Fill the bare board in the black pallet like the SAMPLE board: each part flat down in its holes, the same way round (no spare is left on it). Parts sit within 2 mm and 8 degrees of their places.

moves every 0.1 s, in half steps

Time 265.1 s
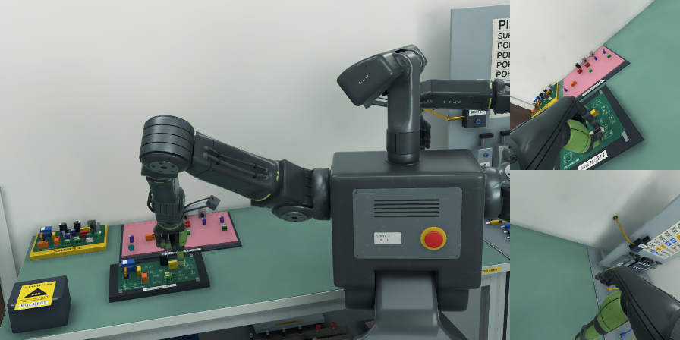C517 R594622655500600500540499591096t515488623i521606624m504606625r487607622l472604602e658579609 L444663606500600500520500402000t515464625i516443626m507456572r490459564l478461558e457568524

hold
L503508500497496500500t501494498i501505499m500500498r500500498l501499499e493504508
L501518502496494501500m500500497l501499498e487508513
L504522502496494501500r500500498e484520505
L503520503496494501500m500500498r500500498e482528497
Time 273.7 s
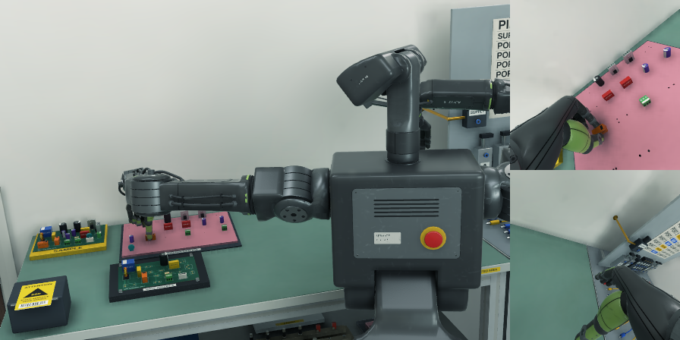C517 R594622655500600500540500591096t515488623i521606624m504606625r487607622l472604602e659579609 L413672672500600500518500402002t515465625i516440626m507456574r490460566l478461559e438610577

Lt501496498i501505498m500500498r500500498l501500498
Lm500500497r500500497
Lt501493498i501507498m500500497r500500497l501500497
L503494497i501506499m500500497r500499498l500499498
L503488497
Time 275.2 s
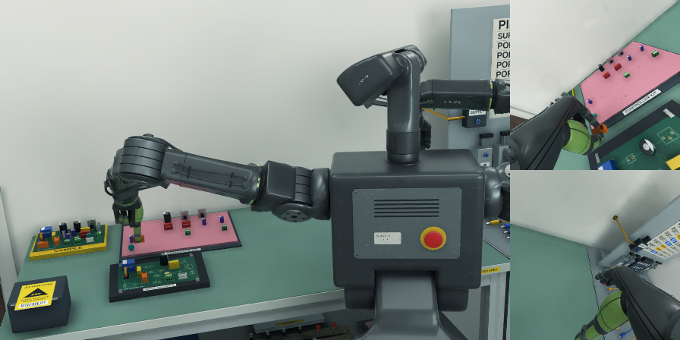C517 R594622655500600500540500591096t515488623i521606624m504606625r487607622l472604602e659579609 L412659634499600500519500402001t515464624i516441626m507456569r490459561l479460555e441582549

L497502356
L499506365
L500512379500500500500
L500514405
L501510440e518508462
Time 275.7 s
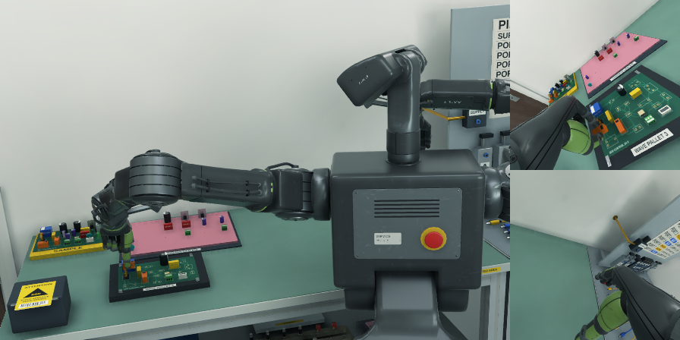C517 R594622654500600501540499591096t515488623i521606624m504606625r487607622l472604602e659579609 L411661603499600501520501402001t515464624i516441626m507456569r490459561l479460555e451583522

L501506473e507502487
L502502493
hold
hold
hold
hold
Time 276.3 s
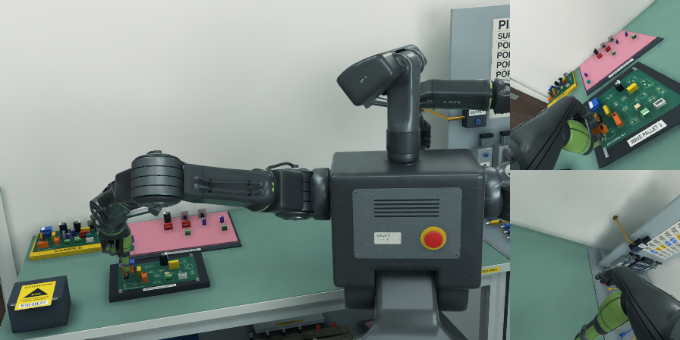C517 R594622654500600500540499591096t515488623i521606624m504606625r487607622l472604602e659579609 L411662601500600500520500402001t515464624i516441626m507456569r490459561l479460555e452583520

hold
L501498502
hold
L501498502
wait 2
L502506499503498500500
L502516499508498501500
L500520497511498501500
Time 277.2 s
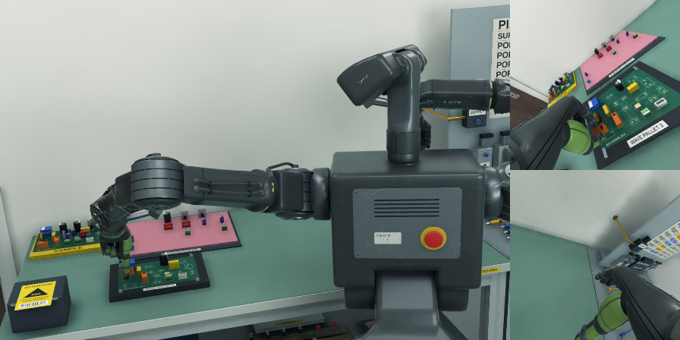C517 R594622655500600500540499591096t515488623i521606624m504606625r487607622l472604602e659579609 L411664601499600503521503402001t515464624i516441626m507456569r490459561l479460555e452585519

L500520497510498500500
L502518499506500501500
L503516500
L503510500
L501504502
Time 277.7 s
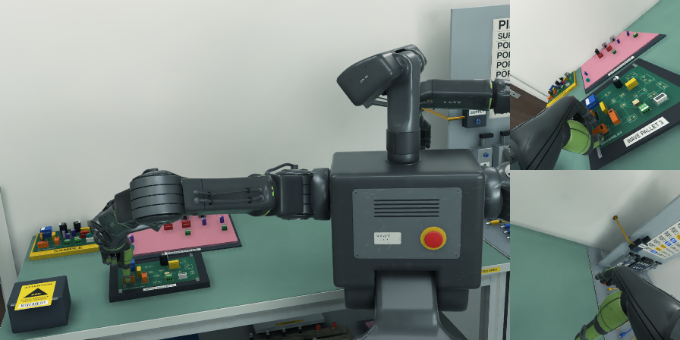C517 R594622654500600501540499591096t515488623i521606624m504606625r487607622l472604602e659579609 L411669601499600508521508403001t515464624i516441626m507456569r490459561l479460555e451591517

hold
L503500500
hold
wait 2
L503498500
L503500500
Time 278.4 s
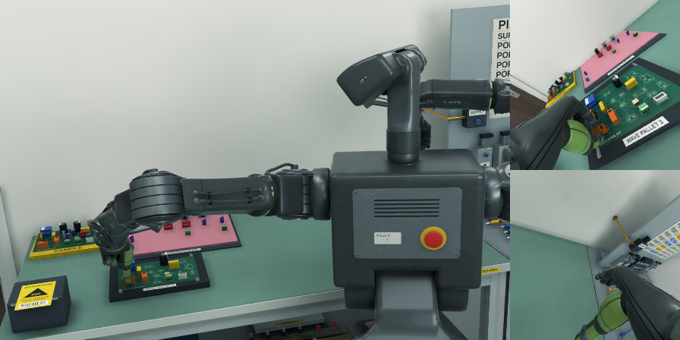C517 R594622654500600501540499591096t515488623i521606624m504606625r487607622l472604602e659579609 L411670601499600508521508403001t515464624i516441626m507456569r490459561l479460555e451591517

L503502500
L501502502
L501502502
L501502502
L502502499
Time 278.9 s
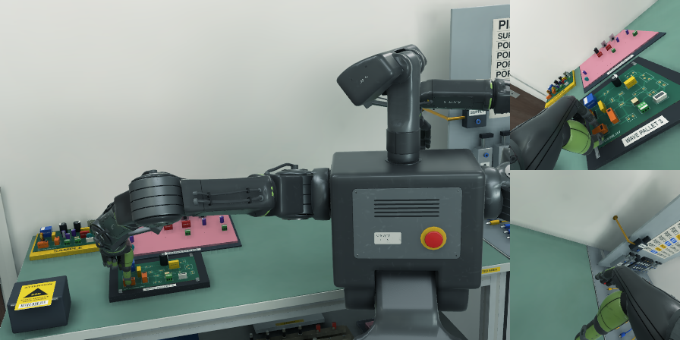C517 R594622654500600501540499591096t515488623i521606624m504606625r487607622l472604602e659579609 L411671601499600508521507403001t515464624i516441626m507456569r490459561l479460555e451591517

hold
L503498500
hold
hold
Lt500497500i500504499
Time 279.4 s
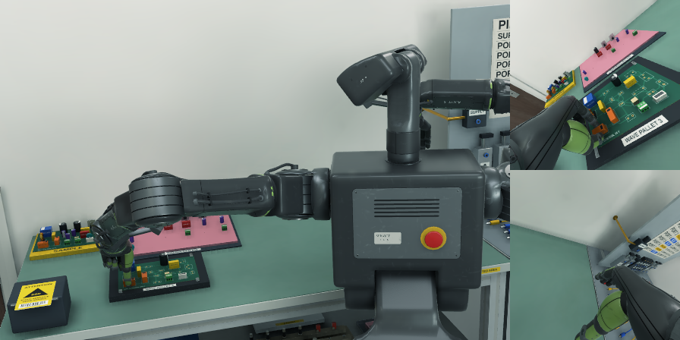C517 R594622654500600501540499591096t515488623i521606624m504606625r487607622l472604602e659579609 L411671601499600508521508403001t515464624i516441626m507456569r490459561l479460555e451592517

Lt500499500i500500501
Lt500502500i500498500
Lt500504499i500496499
Lt500509499i499492498m500500501r500500501l500500501
Lt500507500i499493499m500500502r500500502l500500502
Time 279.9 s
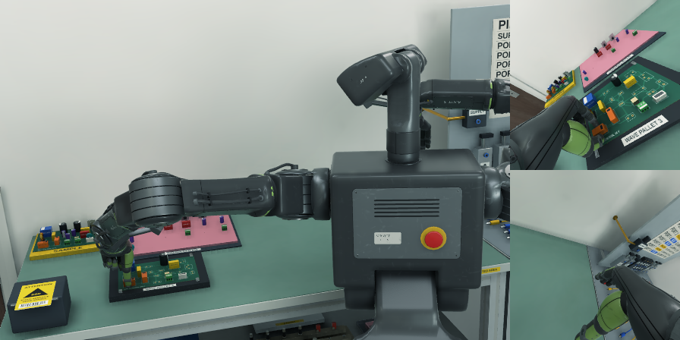C517 R594622654500600501540499591096t515488623i521606624m504606625r487607622l472604602e659579609 L411671601499600508521507403008t515469624i516436626m507456569r490459561l479460555e451592517

Lt500504500i499497500r500501503
Lm499500502r500501503l500500502
Li500501500m499500502r500500502
Lm500500502r500500502e503524487
Lm500500502l500501501e503540482
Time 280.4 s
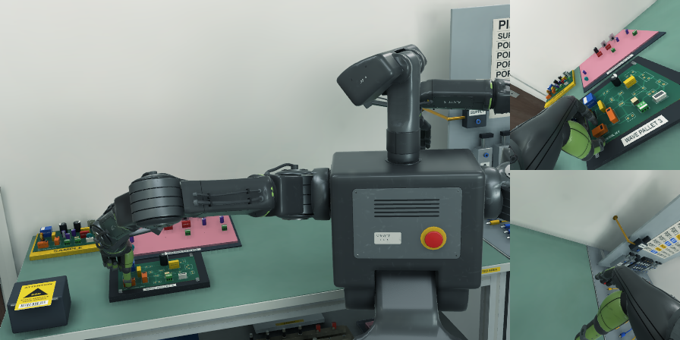C517 R594622655500600500540499591096t515488623i521606624m504606625r487607622l472604602e659579609 L411671601499600508521508403013t515473624i515433626m506456572r490460565l478460558e451593516

Lm500500502e503540485
L501496502e503538487
L501486502l501500501
L501474502500500500500
L502458506500496500500
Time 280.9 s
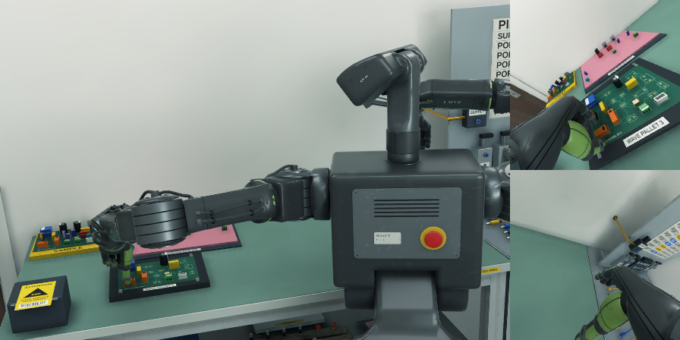C517 R594622654500600501540499591096t515488623i521606624m504606625r487607622l472604602e659579609 L411669601499600508521508403013t515473624i515433625m506456574r490460566l479461559e452600513

L502446512500490500500
L495458529497474500500
L492476548497460500500
L496492555497458500500e484404582
L497498551499462498500e487428580
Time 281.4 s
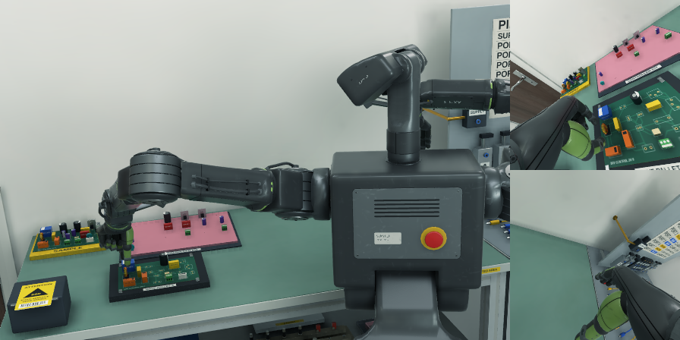C517 R594622654500600501540499591096t515488623i521606624m504606625r487607622l472604602e659579609 L409660609498600505545506411013t515473624i515433625m506456574r490460566l479460560e450580525

L499500547500464497500e486462565
L498500545499462498500e480502545
L492498560497450500500e469526551
L488496577497436500500e461538573
L485496587497428500500
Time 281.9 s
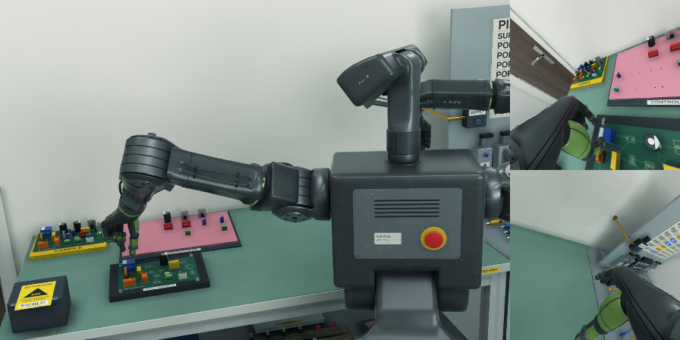C517 R594622654500600501540499591096t515488623i521606624m504606625r487607622l472604602e659579609 L407661625498600502578503438013t515473624i515433625m506456574r490460566l479460560e443580542

L485498589499426498500
L486500591499426498500
L488504587499428498500
L490512577499434498500
L493518565499442498500
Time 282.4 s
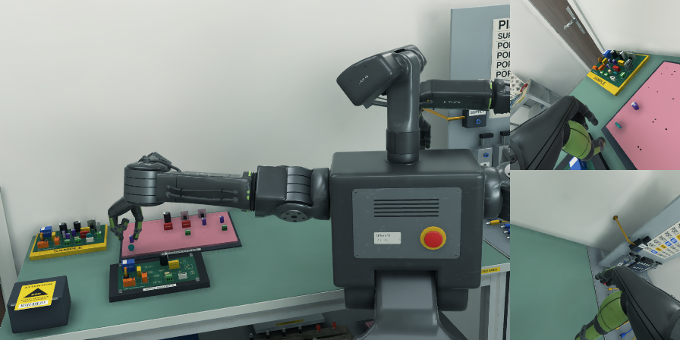C517 R594622655500600500540499591096t515488623i521606624m504606625r487607622l472604602e659579609 L403662649499600501600501498013t515473624i515433625m506456574r490460566l479460560e437603572

L497514541499462498500
L501508520499480498500
L499500506
hold
hold
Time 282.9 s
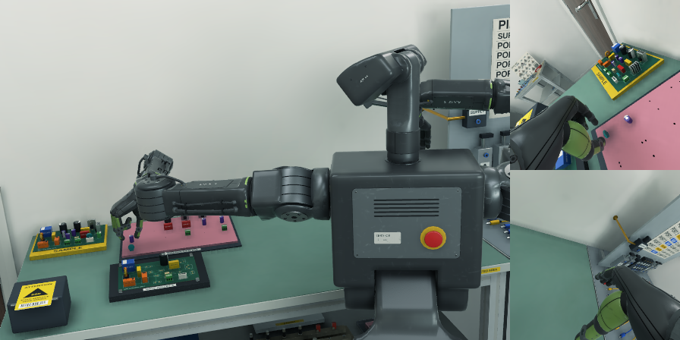C517 R594622655500600500540499591096t515488623i521606624m504606625r487607622l472604602e659579609 L402664655500600500598500518013t515473624i515433625m506456574r490460566l479460560e439614583

hold
hold
hold
hold
L503496495
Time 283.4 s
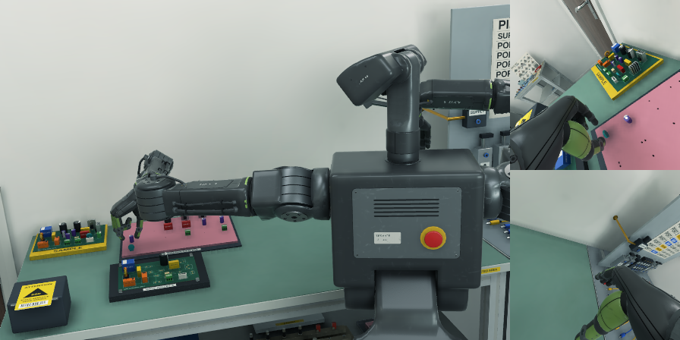C517 R594622655500600500540500591096t515488623i521606624m504606625r487607622l472604602e659579609 L402664655500600500598500517013t515473624i515433625m506456574r490460566l479460560e439614583

hold
hold
hold
L502508499t500501500i500499500
L502516499
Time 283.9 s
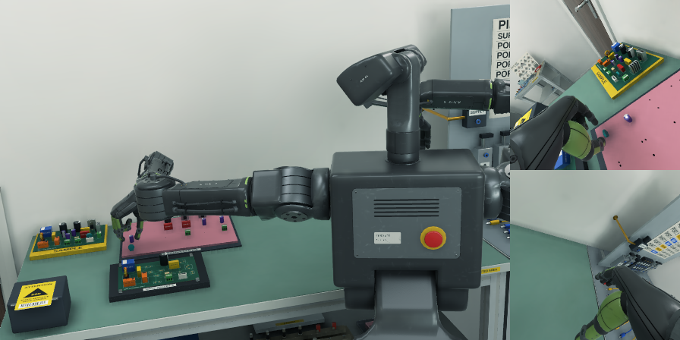C517 R594622655500600500540500591096t515488623i521606624m504606625r487607622l472604602e659579609 L402666655500600500598500517014t515473624i515433625m506456574r490460566l479460560e439614583

L502522499
L502520499
L503518497
L503514497
L502510499
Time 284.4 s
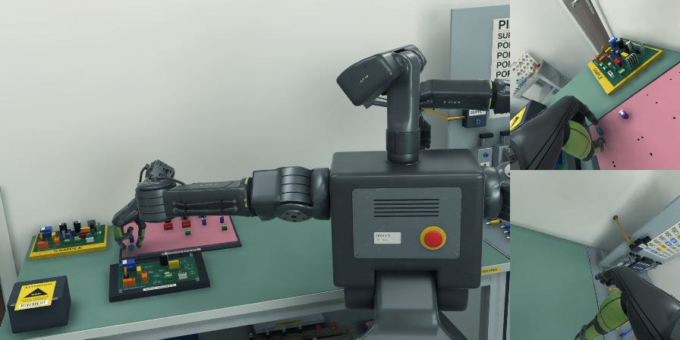C517 R594622655500600500540500591096t515488623i521606624m504606625r487607622l472604602e659579609 L402671655500600500598500517015t515474624i515432625m506456574r490460566l479460560e439615583

L500506497
hold
hold
hold
Lt500496500i500505500
hold
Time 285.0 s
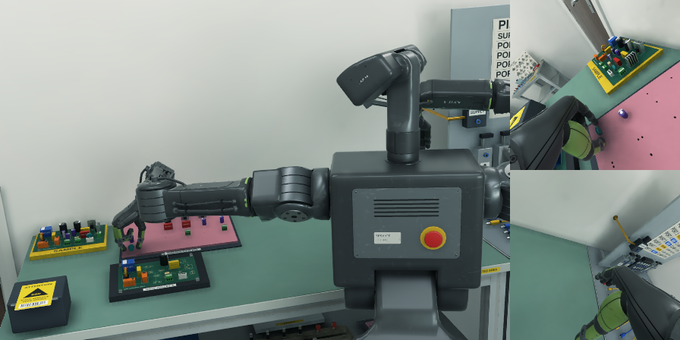C517 R594622655500600500540500591096t515488623i521606624m504606625r487607622l472604602e659579609 L402672655500600500598500517013t515473624i515433626m506456574r490460566l479460560e439615583

Lt500496500i500506500
Lt500496500i500506500
Li501506500
Lt500501500i500503500
Lt501497499i501505498m500500499r500500499l500500499
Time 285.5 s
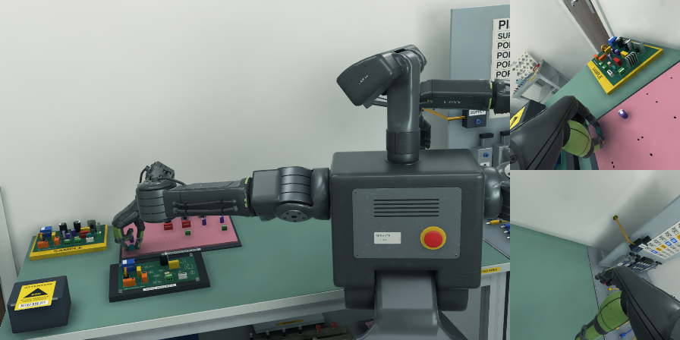C517 R594622655500600500540500591096t515488623i521606624m504606625r487607622l472604602e659579609 L402672655500600500598500517007t515470624i515440626m506456574r490460566l479460560e439615583

Lt501496499m500500497r500500497l500500498
Lt501493499i501505499l500500497
L502494499t500493499m500500497r500500497
L502488499t500494499m500500497r500499498l500500498
L503478497t500495499r500499498
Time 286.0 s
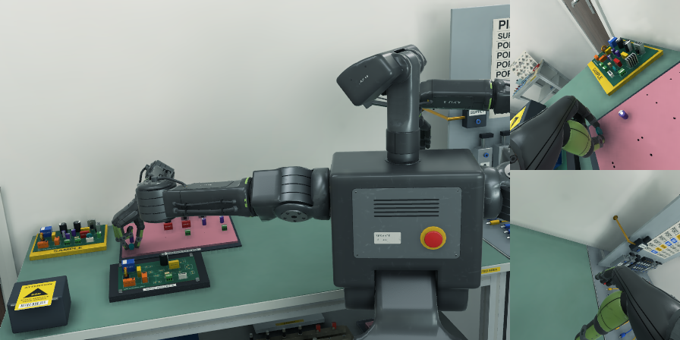C517 R594623655500600500540500591096t515488623i521606624m504606625r487607622l472604602e659579609 L402671655500600500598500517006t515469625i516441626m506456570r490459562l479460556e439615583

L505458493
L508436491
L523436474
L548456448500498500500
L571478419
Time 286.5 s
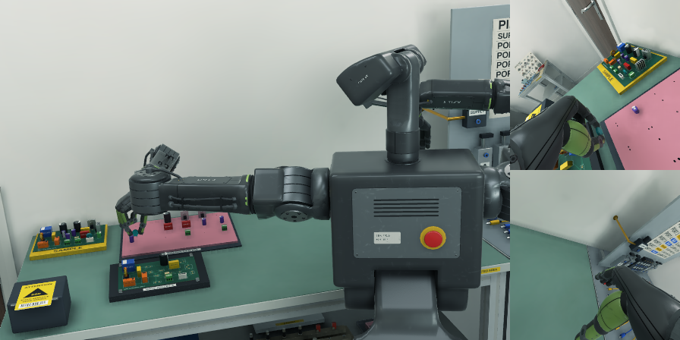C517 R594623655500600500540500591096t515488623i521606624m504606625r487607622l472604602e659579609 L409659647500600500598500518006t515469625i516441626m506456569r490459561l479460556e437608577

L590492399e495420417
L602498387499498498500e503428421
L606502383499496498500
L598508392
L587514404497498497500
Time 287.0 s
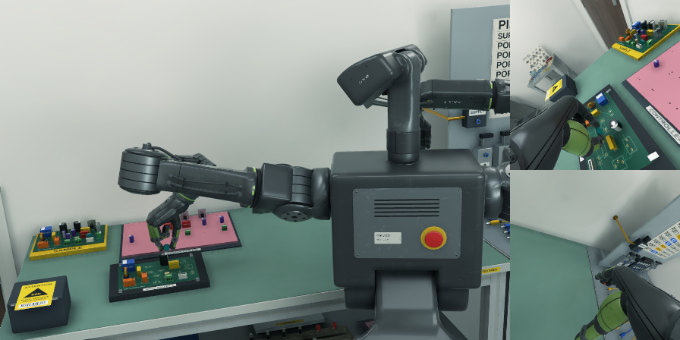C517 R594622655500600500540500591096t515488623i521606624m504606625r487607622l472604602e659579609 L435660619499600501598501519006t515469625i516441626m506456569r490459561l479460556e438589556

L565514427497498497500
L540510457
L521506481
hold
hold
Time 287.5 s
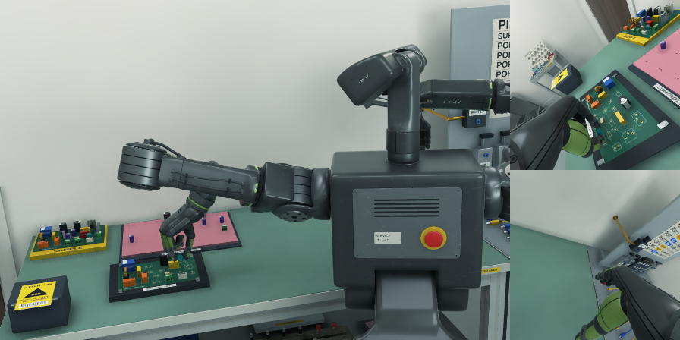C517 R594622655500600500540499591096t515488623i521606624m504606625r487607622l472604602e658579609 L442662611500600500598500520006t515469625i516441626m506456569r490459561l479460556e440585551

L502498499
hold
L500502497500498497500
L500512497502496496500
L499520496502496496500
L499522496501498494500
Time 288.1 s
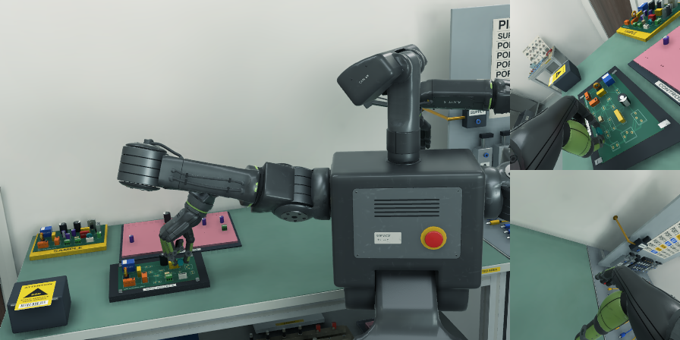C517 R594622655500600500540499591096t515488623i521606624m504606625r487607622l472604602e659579609 L442665610503600500597497522006t515469625i516441626m506456569r490459561l479460556e440586551

L500522497502498496500
L502518499
L502514499
L502508499t501495498m500500499l500499499
L502504499
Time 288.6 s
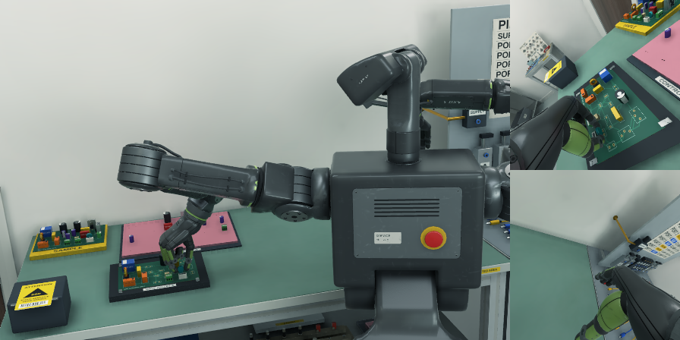C517 R594622655500600500540499591096t515488623i521606624m504606625r487607622l472604602e659579609 L442670610505600501597495523006t515469624i516441626m506456569r490459561l478460555e439586553

hold
hold
hold
L503498500501504502500
L504498499502510506500
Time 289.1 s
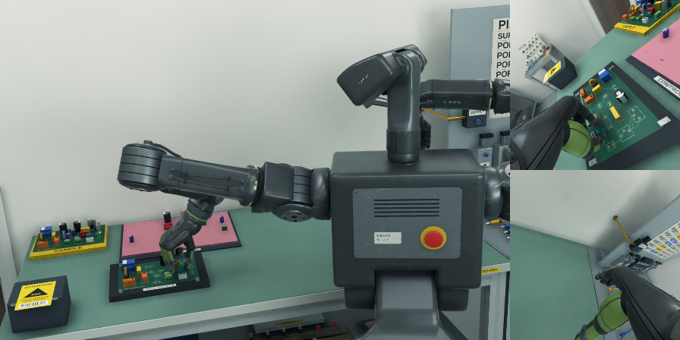C517 R594622655500600500540499591096t515488623i521606624m504606625r487607622l472604602e659579609 L442670610504600502598496521006t515469624i516441626m506456568r490459561l478459555e439586553

L503500497
L502502499
hold
L502502499
L502502499
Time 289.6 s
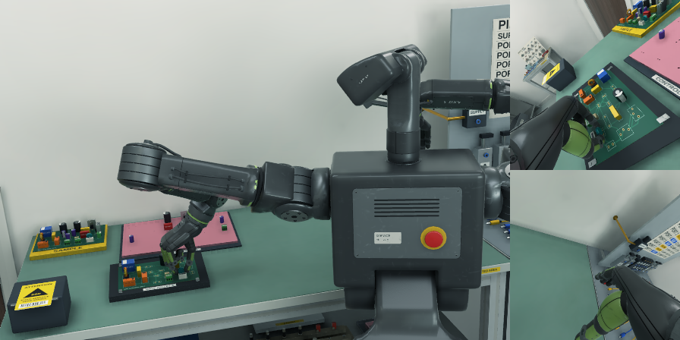C517 R594622655500600500540499591096t515488623i521606624m504606625r487607622l472604602e659579609 L442671610502600502598498518006t515469624i516441626m506456568r490459561l478459555e439586553

L502502499
hold
hold
hold
Lt501498500i500502499
Lt499500500i500501500
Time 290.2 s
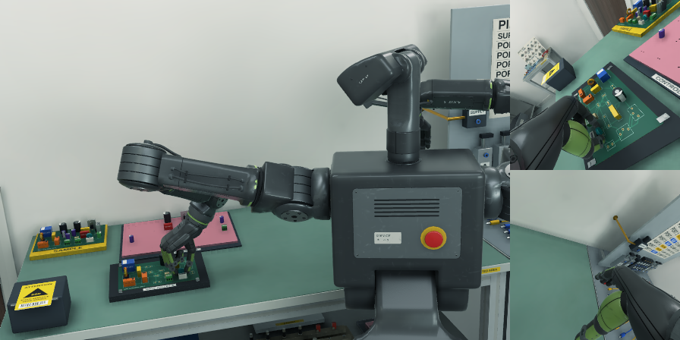C517 R594622655500600500540499591096t515488623i521606624m504606625r487607622l472604602e659579609 L442672610502600502598498518007t516470624i516441626m506456568r490459561l478459555e439586553

Lt500502500i500498500
Lt500504500i500496500
Lt500505500i499491500m500500502r500500501l500500501
Lt500503500i499493499r500500502l500500502
Lt500499500i499497499m500500502
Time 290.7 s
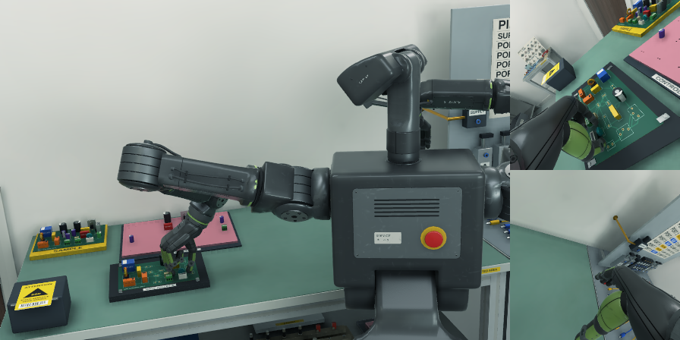C517 R594622655500600500540499591096t515488623i521606624m504606625r487607622l472604602e659579609 L442672610502600502598498518015t515475624i515433626m506456570r490459562l478459556e439586553

Lm500500502r500500502l500500502
L502492499m500500502r500500502
L502482499m500500502
L504464502500502500500m500500502r500500502l500501501
L503444507500506500500
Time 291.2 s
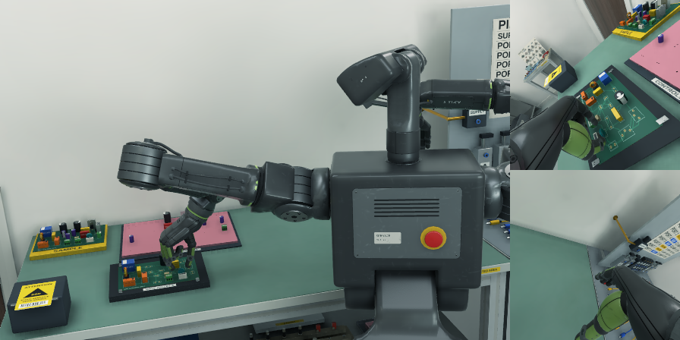C517 R594622655500600500540499591096t515488623i521606624m504606625r487607622l472604602e659579609 L442666611502600502598497517013t515473624i515433625m507456573r490459565l478460558e440585552

L503442523500520500500m500500502r500501501
L506462546500538500500l501500501e499506496
L508484571500556500500i500501500l501501501
L510496589500572500500
L511498599501580502500
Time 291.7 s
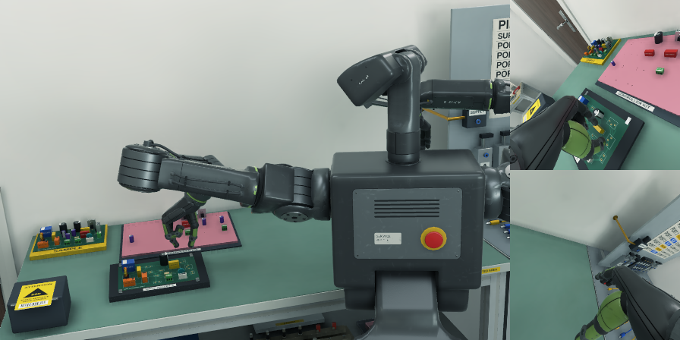C517 R594622655500600500540499591096t515488623i521606624m504606625r487607622l472604602e658579609 L444660628502600500595498470013t515473624i515434625m507456574r490460566l479461559e439587552

L512498601503582500500
L512496601503584500500
L512498601503584500500
L512498601503582500500
L512498604503584500500
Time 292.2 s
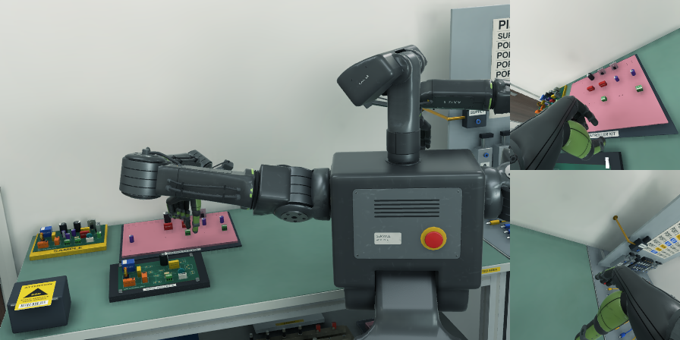C517 R594622655500600500540499591096t515488623i521606624m504606625r487607622l472604602e659579609 L447660655501600498548497412013t515473624i515434625m507456574r490460566l479461559e437593561

L511498599504582502500
L511498596506578501500
L511498594504576499500
L510500592503574500500
L510506592503574500500
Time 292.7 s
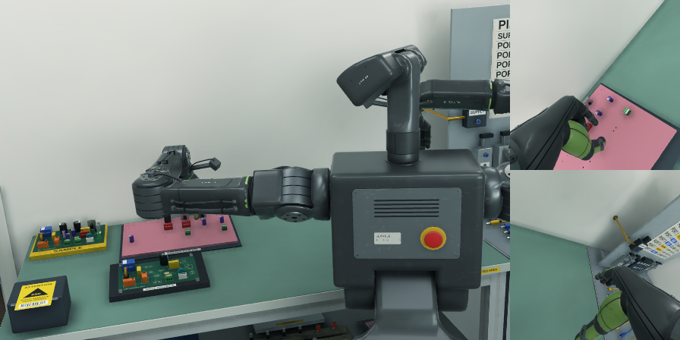C517 R594622655500600500540499591096t515488623i521606624m504606625r487607622l472604602e659579609 L449660681500600498479499402013t515473624i515434625m507456574r490460566l479461559e438611580

L511514584504570502500
L510518569504560502500e557546608
L507514543501540502500
L505504519501520502500
L501502504
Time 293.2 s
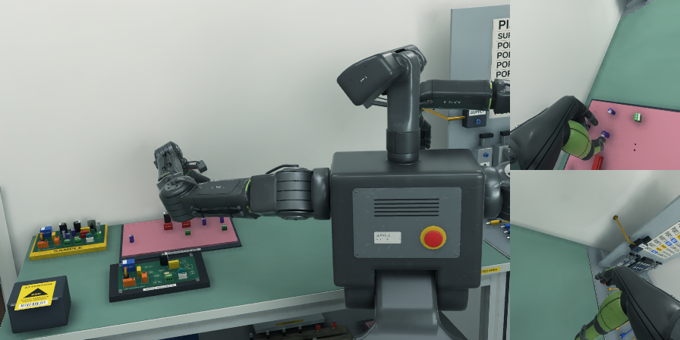C517 R594623655500600500540500591096t515488623i521606624m504606625r487607622l472604602e659579609 L450664694500600499444500417013t515473624i515434625m507456574r490460566l479461559e450623604

hold
L500498497501500502500
hold
Lt500499500
L500506497t500495499i501505499m500500499r500500499l500499499
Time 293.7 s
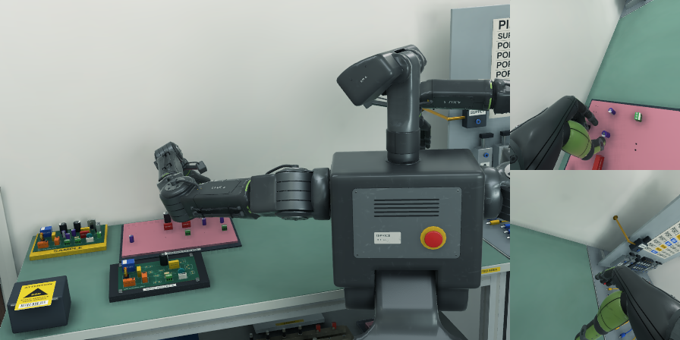C517 R594622655500600500540500591096t515488623i521606624m504606625r487607622l472604602e659579609 L450664695500600500443500418012t515472624i515434625m507456574r490460566l479461559e450623604

L499514496t500499500i500501500m499500500r499500500l500499500
L500520497t500501500
L502518496m500500501r500500501l500500501
L503518497
L502512499
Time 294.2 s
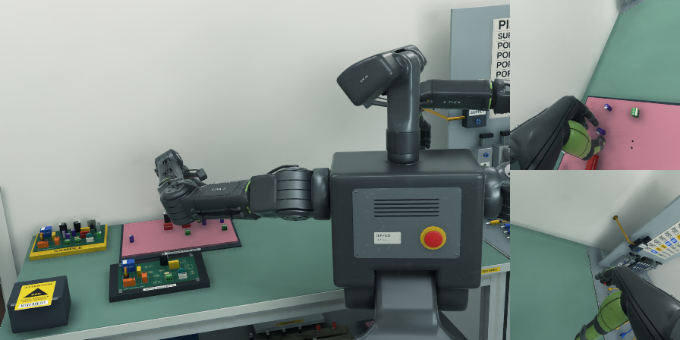C517 R594622655500600500540500591096t515488623i521606624m504606625r487607622l472604602e659579609 L450670694500600500443500418011t515472624i515435625m506456575r490460566l478461560e450625604

L503508497
L502504496
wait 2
L502496499t500499500
Lt500495500i500504500
hold
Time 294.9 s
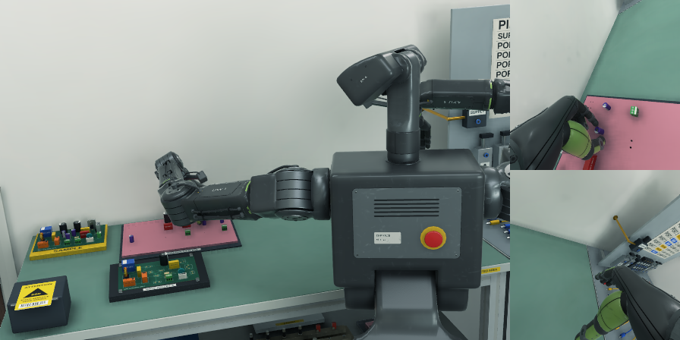C517 R594622655500600500540500591096t515488623i521606624m504606625r487607622l472604602e659579609 L450671694500600500443500418010t515471624i515435625m506456575r490460566l478461560e450625604

Li500504500
Lt500496500i501504500
Li501504500
Lt500496500i501505500
Lt500499500i500501500
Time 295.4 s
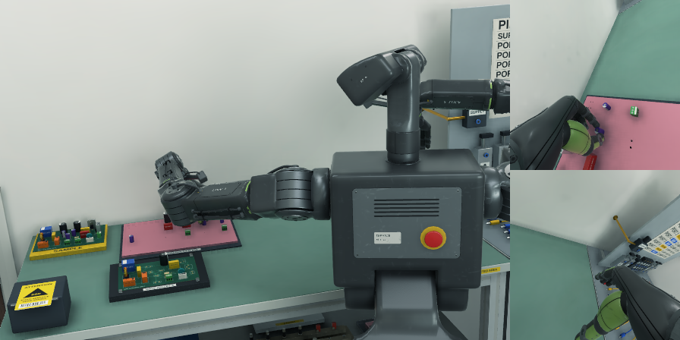C517 R594622655500600500540500591096t515488623i521606624m504606625r487607622l472604602e659579609 L450671694500600500443500418002t515466624i516441626m506456575r490460566l478461560e450625604

Lt500497499i500504499m500500498r500499498l500500498
Lm500500497r500500497
L503496497t500494498i500506498m500500497r500500497l501500497
L503488497i501505499m500500497r500500497
L500476497m500500497l500499498
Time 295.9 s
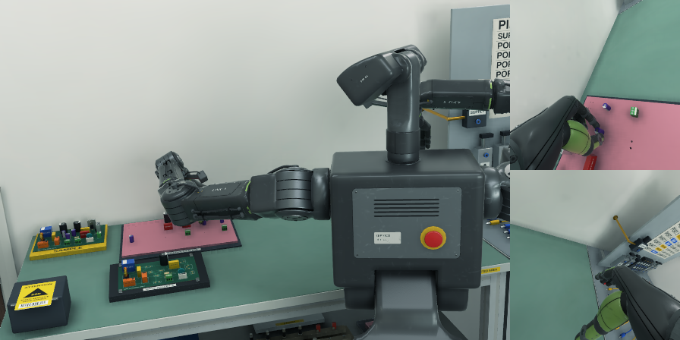C517 R594623655500600500540500591096t515488623i521606624m504606625r487607622l472604602e659579609 L450671694500600500443500418001t515465624i516442626m506456571r490460563l479461557e450625604

L499454493500498500500m500500497r500499498
L498434488500494500500
L488436466500480500500
L477460436500464500500
L465480405500446500500
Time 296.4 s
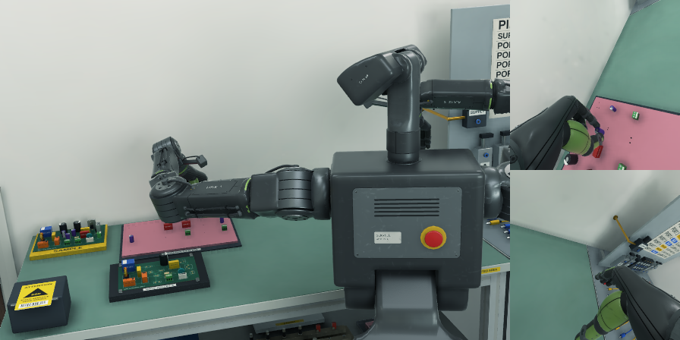C517 R594623655500600500540500591096t515488623i521606624m504606625r487607622l472604602e659579609 L447658687499600500456500410001t515465624i516441626m507456568r490459561l478460555e443619593

L460492386500434500500
L458496375500426500500e472378360
L458496372500424497500
L457496373500424497500
L457498373499424498500e528404411
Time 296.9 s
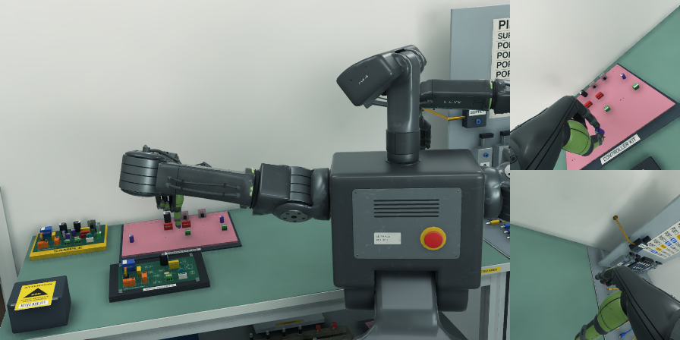C517 R594622655500600500540500591096t515488623i521606624m504606625r487607622l472604602e659579609 L435658655499600500520500402001t515465624i516441626m507456568r490459561l478460555e438589558

L457498373499424498500t501496499l501500499e531428421
L456500376499424498500e531448426
L457506383499428498500e528466439
L461512398500438500500e522482454
L473514425498454501500e513492469
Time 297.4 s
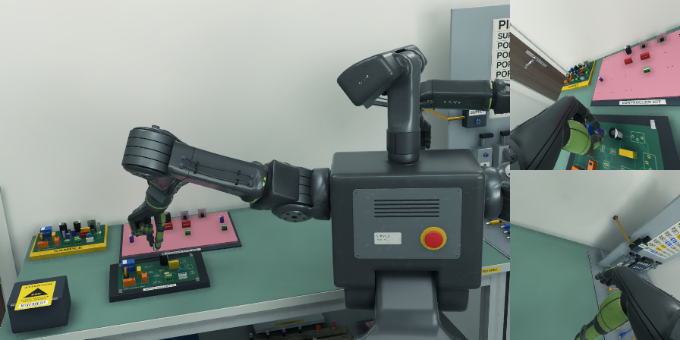C517 R594622655500600500540500591096t515488623i521606624m504606625r487607622l472604602e659579609 L424659623500600501576500435001t515465624i516442626m507456568r490459561l479460555e446575539

L485508459497472500500
L495504484497488500500
L499500496
hold
hold
hold
